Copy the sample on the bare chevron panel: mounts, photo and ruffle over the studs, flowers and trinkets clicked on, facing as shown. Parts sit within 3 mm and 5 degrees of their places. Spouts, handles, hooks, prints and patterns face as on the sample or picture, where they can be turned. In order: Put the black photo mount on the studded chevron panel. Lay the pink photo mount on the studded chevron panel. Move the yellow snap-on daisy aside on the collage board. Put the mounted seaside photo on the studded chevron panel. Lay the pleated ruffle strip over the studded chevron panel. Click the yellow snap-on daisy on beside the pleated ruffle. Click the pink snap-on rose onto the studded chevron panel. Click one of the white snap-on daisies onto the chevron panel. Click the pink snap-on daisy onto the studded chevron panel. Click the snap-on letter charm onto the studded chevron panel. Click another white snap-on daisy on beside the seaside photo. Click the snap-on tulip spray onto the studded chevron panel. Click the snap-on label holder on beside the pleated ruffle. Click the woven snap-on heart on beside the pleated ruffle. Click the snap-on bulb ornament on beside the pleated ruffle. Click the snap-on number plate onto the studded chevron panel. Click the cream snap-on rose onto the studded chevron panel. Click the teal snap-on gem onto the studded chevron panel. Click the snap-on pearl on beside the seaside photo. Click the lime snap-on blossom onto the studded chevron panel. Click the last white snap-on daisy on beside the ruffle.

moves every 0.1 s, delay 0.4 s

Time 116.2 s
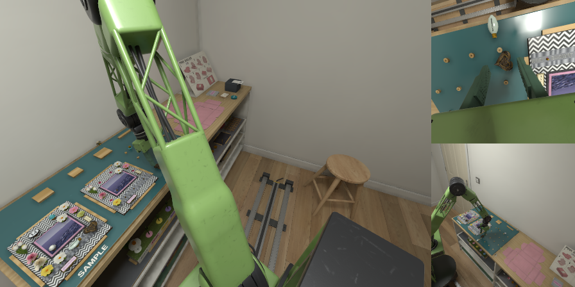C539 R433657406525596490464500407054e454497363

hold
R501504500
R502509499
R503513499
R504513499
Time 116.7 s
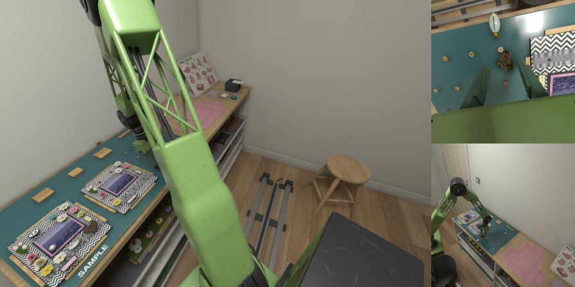C539 R434657406526596490465500406054e453498364

R504513499
R504512498
R502509499
R501506500
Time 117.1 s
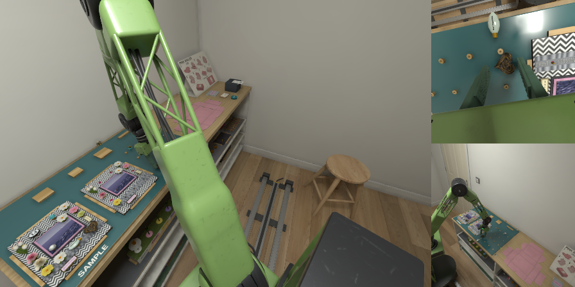C539 R435661406526596490465500406054e452499366

hold
hold
R501500500500500500481
hold
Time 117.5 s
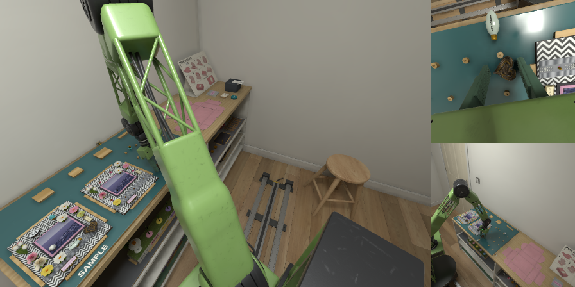C539 R436666405526596491465500406054e450502369

R500500500
hold
hold
hold
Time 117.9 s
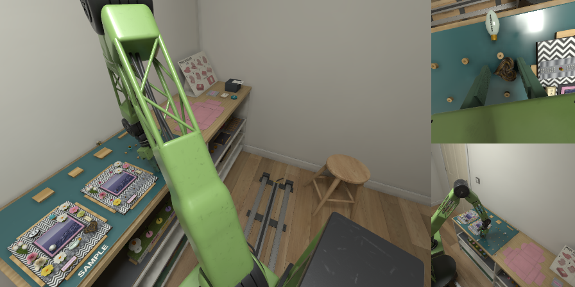C539 R436666405526596490465500406049e450502369

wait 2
R500493499500501500500
R499486498501504501500
R495477493502514502500
R491474488503525503500
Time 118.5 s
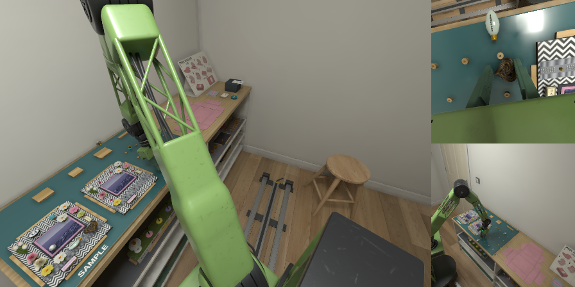C539 R436666405526596490465500406041e450502369

R488480482504536504500
R486492478503545504500
R483499477501549504500
R483500477500550504500
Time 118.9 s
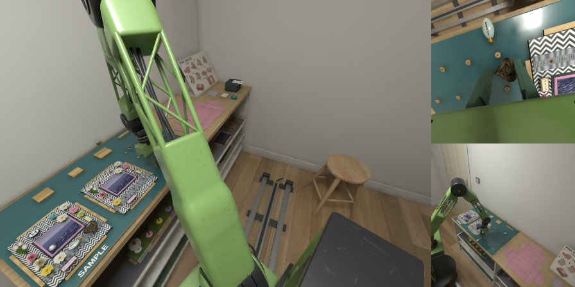C539 R434659403523597489452501412041e453498365

R483500476498550503500
R483500477496549502500
R485502479494545501500
R488504482494538500500
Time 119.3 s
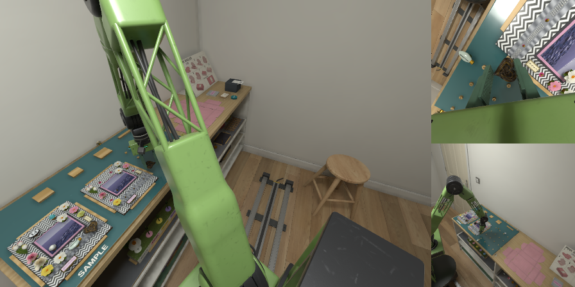C539 R428656394508598483408501460041e457493359

R492507488495525500500
R495508494497512500500
R498506498499505500500
R499503499
